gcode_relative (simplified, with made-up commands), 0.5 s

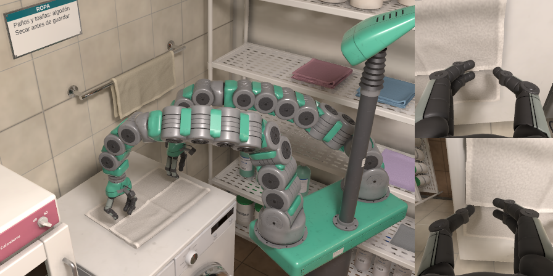R 478 378 923, 0 0 -100, -49 87 0, 32, tips 0 -25 146, 12 24 147, -12 24 147. L 376 664 922, 0 0 -100, -17 99 0, 32, tips 0 25 145, 12 -24 147, -12 -24 146. Camera -899 1138 2051, 71 -46 -53, -55 -84 0

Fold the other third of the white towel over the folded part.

T1 G91 G1 X96.0 Y19.7 Z-11.3 A7.4 B-8.9 C-16.0 S32.1
T2 G91 G1 X94.7 Y34.1 Z-10.7 A-0.7 B-2.2 C15.1 S31.8
